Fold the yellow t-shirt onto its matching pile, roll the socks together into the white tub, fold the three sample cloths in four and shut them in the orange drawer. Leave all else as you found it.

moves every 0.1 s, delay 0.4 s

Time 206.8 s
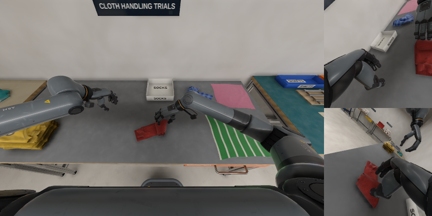C552 R510642332477597496404477486047t517515624i526578625m506578624r485578621e608588280 L438613340501600500455500411036t517479623i526427625m506427625r485427621e379544244 E500552

R505509499501507513500
R504509500501506514500
R504510500501504513500
R502512499502502512500
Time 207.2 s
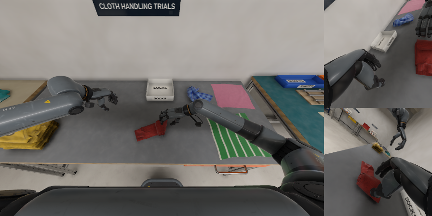C552 R514643332460592500408460502047t517515624i526578625m506578624r485578621e613592269 L438613340501600500455500411036t517479623i526427625m506427625r485427621e379544244 E500552

R499513499501501512500
R497516500501500511500
R497517500501500508500
R498511500500500505500
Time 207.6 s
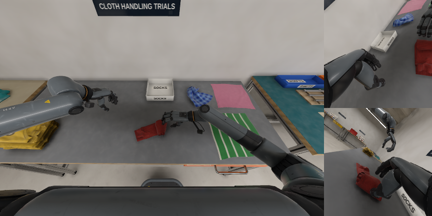C552 R516647332443582506418443509047t517515624i526578625m506578624r485578621e612599260 L438613340501600500455500411036t517479623i526427625m506427625r485427621e379544244 E500552

R499503500
hold
hold
R499501500t499506500i499494500m500496501r500495500
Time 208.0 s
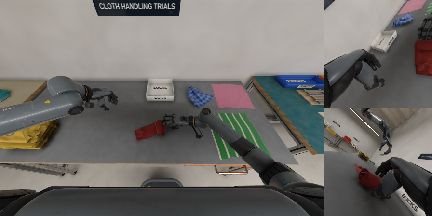C552 R515653332431572508429431509047t517515624i526578625m506578624r485578621e605607256 L438613340500600500455500410036t517479623i526427625m506427625r485427621e379544244 E500552

R498502500
R498502500t500505500i499494500m500495500r500495500
R498502500501500500500t500505500i499493500m500494500r500494500
R498502500t500504500i499493500m500494500r500494500
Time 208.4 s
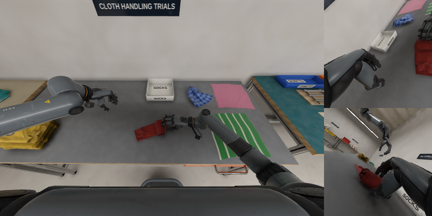C552 R514654332430571507430429509046t517515624i526578625m506578624r485578621e603608256 L438613340500600500455500411036t517479623i526427625m506427625r485427621e379544244 E500552

R498501500t500504500i499493500m500494500r501494500
R498501501t500505500i499493500m500494500r501494500
R498502501t500505500i499493500m500494500r501494500
R498502500t500505500i499492500m500494500r501494500
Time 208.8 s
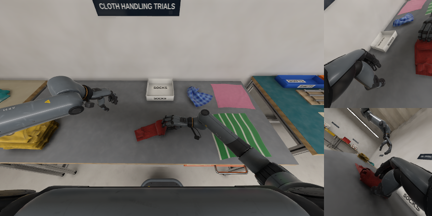C552 R514655332430571508430429508031t517522624i526569625m506571625r485571621e603609256 L438613340500600500455500411036t517479623i526427625m506427625r485427621e379544244 E500552

R498501500t500505499i499492499m500494499r501494500
R498501500t500505500i499492499m500494500r501494500
R498502500500500499500t500505500i499492499m500494500r501494500
R498502500t500505500m500495500r501494499
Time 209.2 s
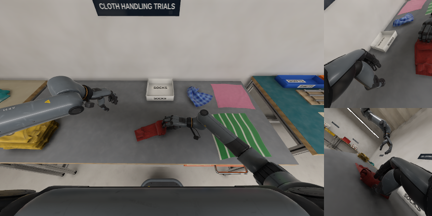C552 R513656332430571508430429508018t517528624i525560625m506564625r486563621e602609256 L438613340500600500455500411036t517479623i526427625m506427625r485427621e379544244 E500552

R498502500t500507499i499494498m500494499r501494499
R497502500t500508499m500494499r501494500
R497502500t500503499i500497499m500494499
R498502500i500498499m500494499r500496500
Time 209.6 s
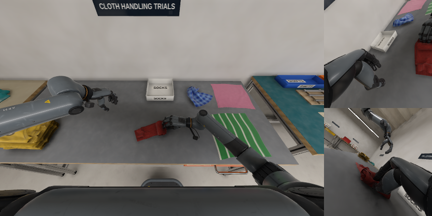C552 R512656332430571508429430508007t516531624i524553626m506557625r487556621e601609257 L438613340500600500455500411036t517479623i526427625m506427625r485427621e379544244 E500552

R498503500t501511497i499494498m500497498e500499503
Rt503526491i499486494m500494496
Rt505537484i498479490m500490494
Rt506539480i498476488m500488493
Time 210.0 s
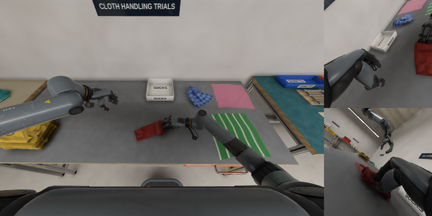C552 R511657333430571508429430508005t516532624i524553626m506553626r487549621e601610257 L438613340500600500455500411036t517479623i526427625m506427625r485427621e379544244 E500552

Rt506538481
hold
hold
R505500502500499500500t506537481i498475488m500487493
R511500503500498499500
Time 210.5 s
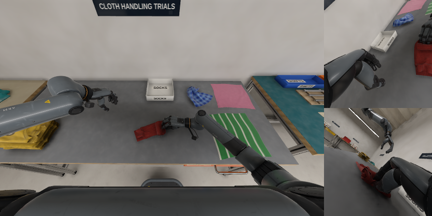C552 R510657333430571508429430508000t516536623i524553626m506553625r487548621e601609258 L438613340500600500455500411036t517479623i526427625m506427625r485427621e379544244 E500552

R515499505500498499500i498474488
R518499506500497499500
R520499506500497498500
R521498507500497498500
R520499506t505536481
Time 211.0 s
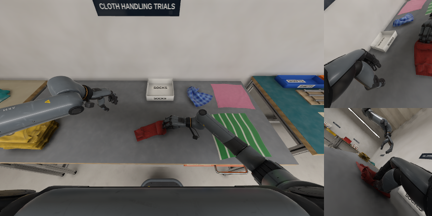C552 R513657333430572507429430507000t517538623i524555626m506553625r487548621e601609258 L438613340501600500455500411036t517479623i526427625m506427625r485427621e379544244 E500552

R518498506500498499500
R516498505500497499500
R513498504500497499500
R507500502i498473487
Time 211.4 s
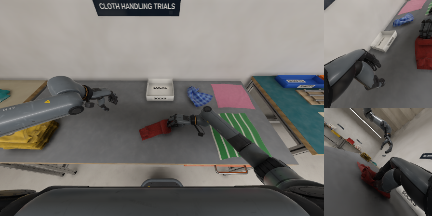C552 R521657336432573504427432504000t517538623i524554626m506553625r487548621e603607260 L438613340500600500455500411036t517479623i526427625m506427625r485427621e379544244 E500552

hold
hold
hold
hold
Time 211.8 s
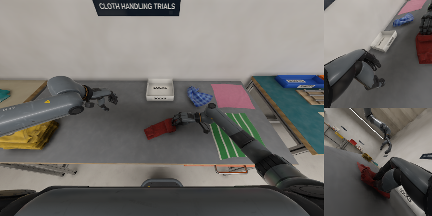C552 R528656338433574502426432501000t517538623i524554626m506553625r487548621e604605262 L438613340500600500455500411036t517479623i526427625m506427625r485427621e379544244 E500552

R498494500500498492500e511489505
R496488500500497484500
R494485500500496481500
R493486499500496481500
R492488499501496481500
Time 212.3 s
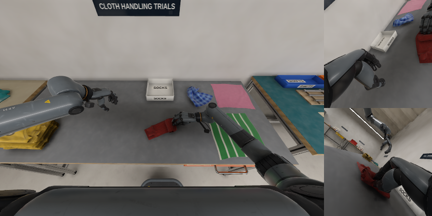C552 R528656338434575501425434501000t517538623i524554626m506553625r487548621e604605263 L438613340500600500455500410036t517479623i526427625m506427625r485427621e379544244 E500552

R491490498501496481500
R490491498501496481500
R489491498502496481500
R487492497502496481500
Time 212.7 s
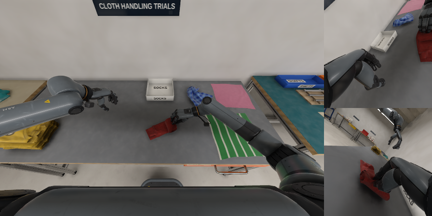C552 R526650338457590499410457496000t517538623i524554626m506553625r487548621e611596268 L438613340500600500455500411036t517479623i526427625m506427625r485427621e379544244 E500552

R486493497502496481500
R485495497503495481500m500487493
R485497497503495481500
R485499496503496481500
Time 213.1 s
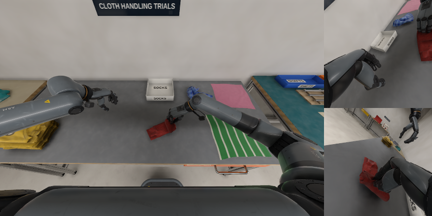C552 R523647337484599499402484490000t516539623i524554626m506553625r487548621e611588276 L438613340500600500455500410036t517479623i526427625m506427625r485427621e379544244 E500552

R485500496503496481500
R485502496504496482500
R485504496504496482500
R485505496504496481500
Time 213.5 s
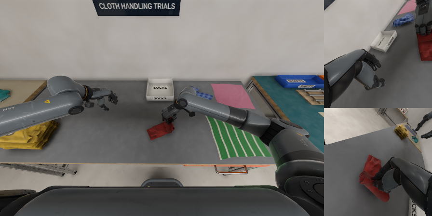C552 R518646335513599503402513483000t516539623i524554626m506553625r487547621e605584286 L438613340500600500455500410036t517479623i526427625m506427625r485427621e379544244 E500552

R485504496505495481500
R486505496505495482500
R487506496505496482500
R487506495506496482500
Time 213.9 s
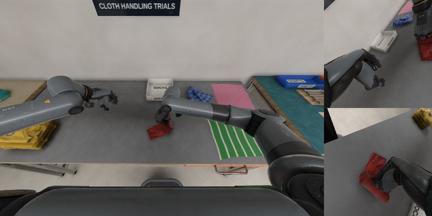C552 R512647334539591509411540479000t516539623i524554626m506552625r487547621e594583295 L438613340500600500455500410036t517479623i526427625m506427625r485427621e379544244 E500552

R487507495506495482500
R487508496506495482500
R488507497506496484500
R492504497504498490500
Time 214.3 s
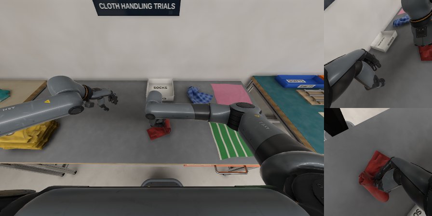C552 R507649333562576519427565478000t516539623i524553626m506552625r487547621e579582302 L438613340500600500455500410036t517479623i526427625m506427625r485427621e379544244 E500552

hold
hold
hold
hold
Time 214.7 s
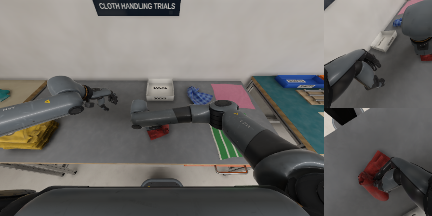C552 R503651331577557529447582480000t516539623i524553626m506552625r487547621e562581304 L438613340500600500455500410036t517479623i526427625m506427625r485427621e380544244 E500552

R497501499
R493503498e493498500
R490504496
R489503496
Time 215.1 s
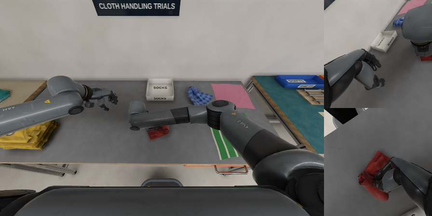C552 R502651331578556529448583481000t516539623i524553626m506552625r487547621e559581304 L438613340500600500455500411036t517479623i526427625m506427625r485427621e379544244 E500552

R488504495
R489504496
R490503496
R492503497
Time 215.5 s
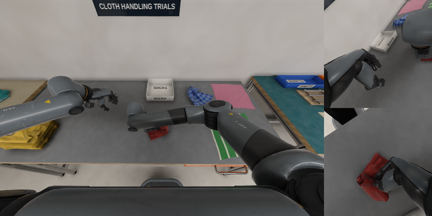C552 R499653330578556529448583481000t516539623i524553626m506552625r487547621e557581304 L438613340500600500455500411036t517479623i526427625m506427625r485427621e379544244 E500552

R496502498
hold
hold
hold
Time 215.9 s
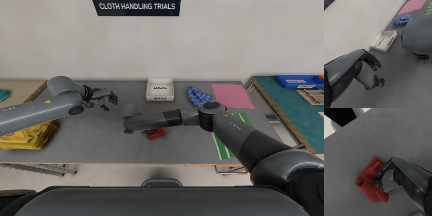C552 R494654328578556529448583481000t516539623i524553626m506552625r487547621e552582303 L438613340500600500455500410036t517479623i526427625m506427625r485427621e379544244 E500552

hold
R501498501t505530485i498478490m500491495r500503500
R503497501t502510495i500496497m500505498r499511501
R504496501t501486501i502518501m500515500r498523502
R503496501t500476501i502519499m500520500r498523500
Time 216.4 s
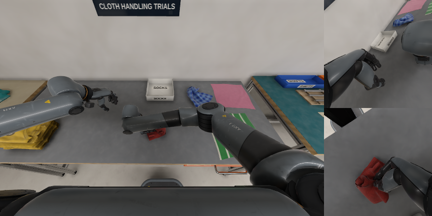C552 R494654328578556529448583481000t516539623i524553626m506552625r487547621e551583303 L438613340500600500455500411036t517479623i526427625m506427625r485427621e379544244 E500552

R502496501t500473501i502523498m500517500
R501496501t500485500i501512498m500513500r499509499
R500496500t500496500m500509500r499506499
R500496500m500507500
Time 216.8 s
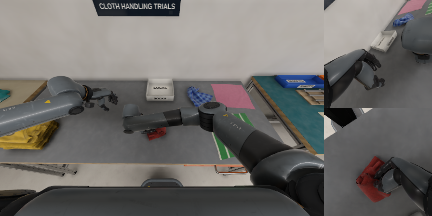C552 R495653329578556529448583481012t517534623i525562626m506562625r486564623e552582303 L438613340501600500455500411036t517479623i526427625m506427625r485427621e379544244 E500552

R498496499500500501500i500500501
R494496498499500502500
R491495497499500503500
R489495496498500505500m500498500
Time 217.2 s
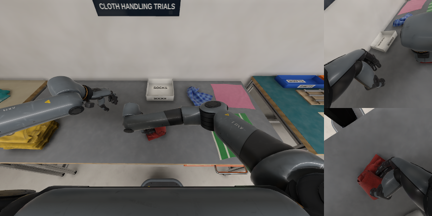C552 R495652329578556529448583481047t517515624i526578624m506578625r485577621e553582304 L438613340500600500455500411036t517479623i526427625m506427625r485427621e379544244 E500552

R491495496498500506500m500497500
R496494498497500507500
R500492500497500509500
R502490501496500511500
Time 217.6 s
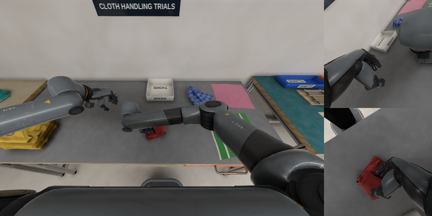C552 R493650328576559529445581480048t517515624i526578625m506581624r485578621e553581304 L438613340500600500455500411036t517479623i526427625m506427625r485427621e379544244 E500552

R503490501495500513500
R504489501495500514500
R504490501494500515500
R505491502494500516500
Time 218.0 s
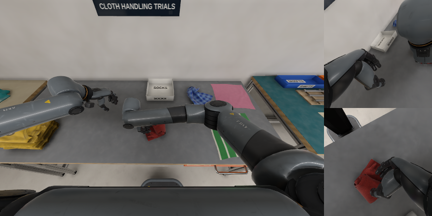C552 R490647327568569526435572476047t517515624i526578625m506578624r485578621e557581304 L438613340501600500455500411036t517479623i526427625m506427625r485427621e379544244 E500552

R506493502494500516500
R506495502494500515500
R507498502494501515500
R509499503494501516500
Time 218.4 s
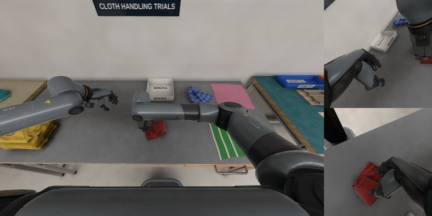C552 R491643327551584520421554471047t517515624i526578625m506578624r485578621e568582303 L438613340501600500455500411036t517479623i526427625m506427625r485427621e379544244 E500552

R512499504495500516500
R514500505494500516500
R516501506493500516500
R518500506494500517500
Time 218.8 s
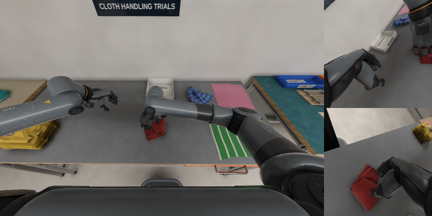C552 R493642328529595512411532468047t517515624i526578625m506578624r485578621e580585299 L438613340501600500455500411036t517479623i526427625m506427625r485427621e379544244 E500552

R519500507494500517500
R518500507494500516500
R511501504496500510500
R504501501
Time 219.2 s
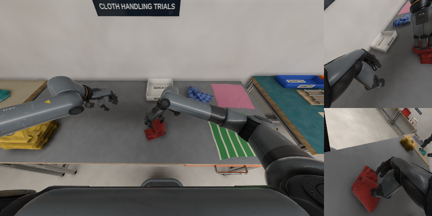C552 R498641330505600503406506465047t517515624i526578625m506578624r485578621e591589293 L438613340501600500455500411036t517479623i526427625m506427625r485427621e379544244 E500552

hold
hold
hold
R505500500499503503500t500497500i500502500m500503500r500503500
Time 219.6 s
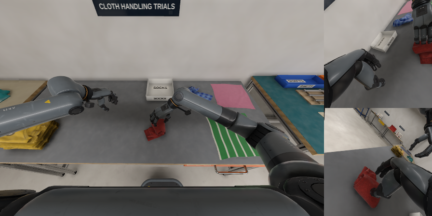C552 R504642332486599497407486466047t517515624i526578625m506578624r485578621e597592286 L438613340500600500455500411036t517479623i526427625m506427625r485427621e379544244 E500552

R510500501497506507500t500496500i500504500m500504500r500505500e512501490
R513502501497507509500t500496500
R514502502497508510500
R513504501496508512500
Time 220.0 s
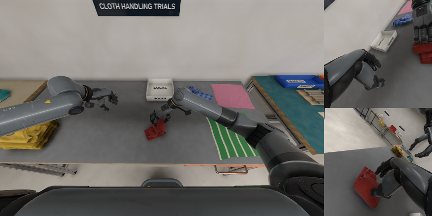C552 R504641332486599496407486466047t517515624i526578625m506578624r485578621e598592286 L438613340501600500455500411036t517479623i526427625m506427625r485427621e379544244 E500552

R511505501497508513500
R509506501497507514500
R507507500497506515500
R505509500498504515500
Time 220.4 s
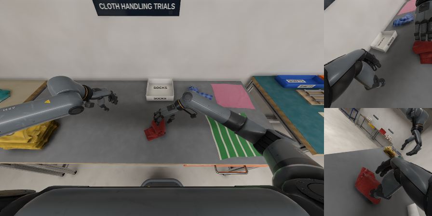C552 R509642333472596494407471478054t517512624i527582625m506582624r484583621e603593280 L438613340501600500455500411036t517479623i526427625m506427625r485427621e379544244 E500552

R503510500498503515500
R502511500498502514500
R500513500498501513500
R498516500499500511500
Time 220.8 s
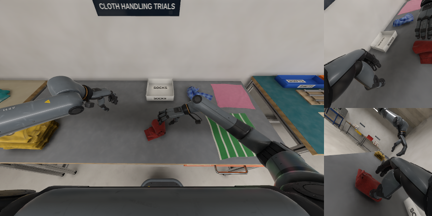C552 R512644333451587493414451488054t517511624i527582625m506582624r484583621e605598271 L438613340501600500455500411036t517479623i526427625m506427625r485427621e379544244 E500552

R497518499499500509500
R497512499499500505500
hold
R500500500
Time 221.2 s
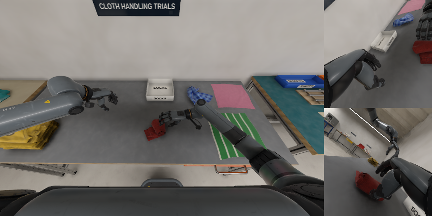C552 R512649333434575493425434492054t517511624i527582625m506582624r484583621e601605267 L438613340500600500455500410036t517479623i526427625m506427625r485427621e379544244 E500552

hold
Rt500504500i500498500m500497500r500497500
R499500500t500506500i500495500m500495500r500495500
R499501500
R498502500t500504500i500495500m500495500r500495500
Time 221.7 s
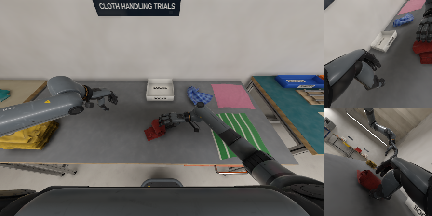C552 R511653333430571492430429492054t517511624i527582625m506582624r484583621e596608266 L438613340500600500455500411036t517479623i526427625m506427625r485427621e379544244 E500552

R498502499t500504500i499494500m500495500r500495500
R499502499t500504500i499494500m500495500r500495500
R499502500t500504500i499494500m500495500r500495500
R499502500t500504500i499493500m500495500r500496500
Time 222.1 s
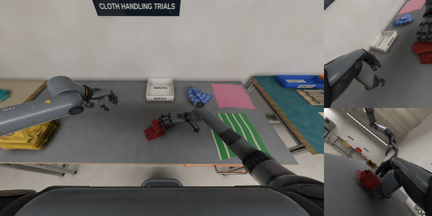C552 R511653333430571492430429492045t517517624i526578625m506578624r485578621e596608266 L438613340500600500455500411036t517479623i526427625m506427625r485427621e379544244 E500552

R498502500t500504499i499493499m500495500r500496500
Rt500505500i499493499m500495500r500496500
R499501500t500504500i499494500m500495500r500496500
R499502499t500504500m500495500r500496500
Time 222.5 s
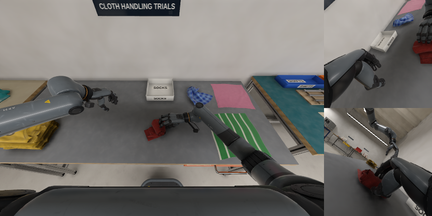C552 R510654333430571492430429492033t517521624i526570625m506571624r485572621e595609266 L438613340500600500455500411036t517479623i526427625m506427625r485427621e379544244 E500552

R498502499t500505500i500495500m500495500r500496500
R498502500i499493500m500495500r500496500
R498502500t500505500m500495500r500496500
R498502499t500505500i499493499m500495500r500496500
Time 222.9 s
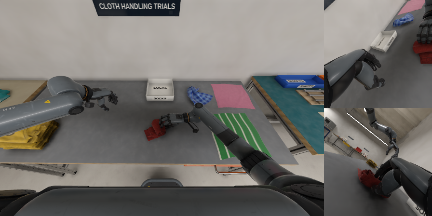C552 R509655333430571492430429492022t517526624i525562625m506565624r486567621e595609267 L438613340500600500455500411036t517479623i526427625m506427625r485427621e379544244 E500552

R498502499t500506500i499492499m500494500r500496500
R498502500t500507500i499492499m500494500r500496500
R498502500t500508499i499492498m500493499r500496500
R499503500t500503499i500495499m500492499r500496500
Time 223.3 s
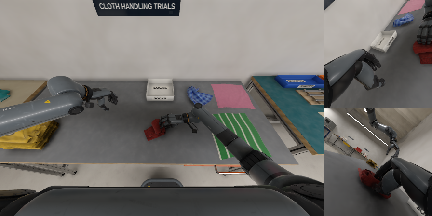C552 R508656332430571492430429492013t517529624i524557626m506560625r486562621e594609267 L438613340500600500455500411036t517479623i526427625m506427625r485427621e379544244 E500552

R499503500m500492499r500496500
R498503499t501513497i499493498m500496498r501493500
R498504499t503527491i499484494m500493495r501492500
Rt505539483i498477489m500489492
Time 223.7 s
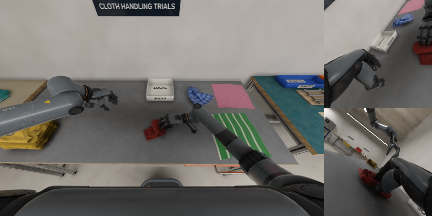C552 R508656332430571492430429492007t516530625i524552625m506555626r486557621e593610267 L438613340500600500455500411036t517479623i526427625m506427625r485427621e379544244 E500552

Rt506542480i498475488m500487492
Ri498476488
Rm500487493
Ri498475488
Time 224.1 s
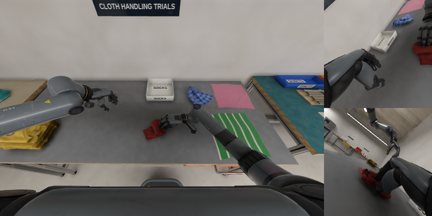C552 R507657332430571492430429492005t516532624i524552625m506554626r487550621e593610267 L438613340500600500455500411036t517479623i526427625m506427625r485427621e379544244 E500552

Rm500486493
R501502500
R505502502t507540480
R510501503500499499500i498474487
R515501505500499498500e507494504
R519500507500500498500e509493504
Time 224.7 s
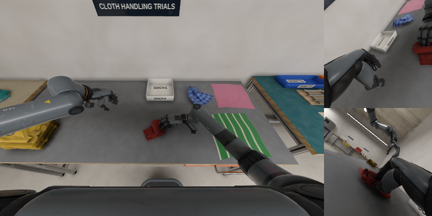C552 R507657332430571492430429492003t515534624i524552625m506554626r487549621e593610267 L438613340500600500455500411036t517479623i526427625m506427625r485427621e379544244 E500552

R521500507501500498500t507540480
R521500507501500498500
R520499507500500498500
R519499507500500498500
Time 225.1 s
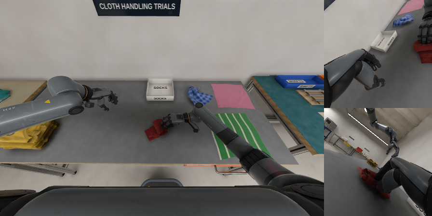C552 R512657334431571491429430492003t515534624i524552625m506555626r487549621e594609268 L438613340501600500455500410036t517479623i526427625m506427625r485427621e380544244 E500552

R517499506500500498500
R514499505500500498500
R508500503
hold
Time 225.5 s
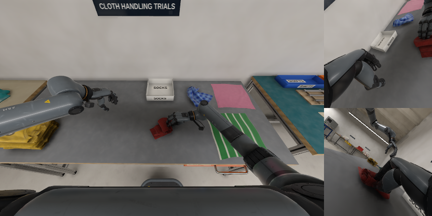C552 R520656337432573492427432491003t515534624i524552625m506555626r487548621e597606269 L438613340501600500455500411036t517479623i526427625m506427625r485427621e379544244 E500552

hold
hold
R498494500501499492500
R496487499502497484500
